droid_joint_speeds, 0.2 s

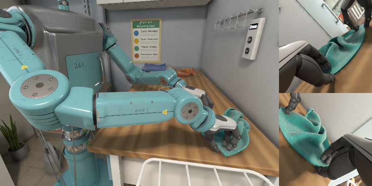R joints 67 21 -65 61 58 -34 1, 685 -95 859, 22 14 -97, 81 53 26, 16, tips 15 32 124, 21 63 125, 4 63 125. L joints 38 16 -36 88 7 -44 25, 638 90 862, 43 -14 -89, -85 27 -45, 16, tips 16 -30 125, 21 -61 126, 4 -62 126. Torso joints 293. Base. Camera 586 -499 1163, -34 87 -36, 93 36 -2

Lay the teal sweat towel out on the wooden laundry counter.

[-0.21, 0.10, 0.09, 0.15, -0.17, 0.45, 0.05, 0.90, 0.001, 0.009, 0.000, 0.000, -0.010, 0.000, 0.000, -0.011, 0.000, -0.11, -0.02, 0.05, -0.03, -0.18, 0.28, 0.05, 0.92, 0.000, -0.016, -0.001, 0.000, 0.016, 0.001, 0.000, 0.017, 0.000, 0.000, 0.000, 0.000, 0.00]
